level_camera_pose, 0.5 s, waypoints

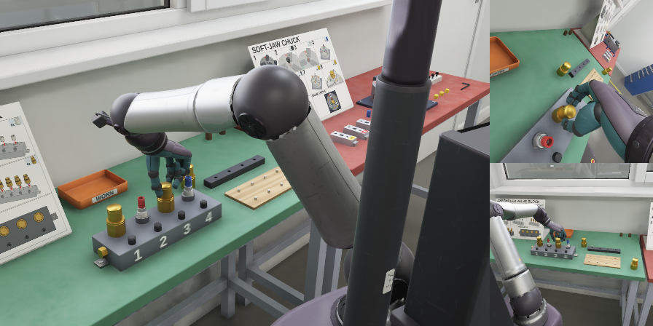R -159 547 979, 0 100 -1, 45 0 89, 33, tips 15 22 124, 24 70 125, 6 70 125, -10 41 60, -22 40 54. Base. Camera 644, 1 44 90, 100 -2 0
R460637495500600499545500589033t500500500i500500500m500500500r500500500l500500500 B500500500

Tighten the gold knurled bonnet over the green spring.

R460637494501600499445501584032t500501500i500499500m501500500r500499505l500500505
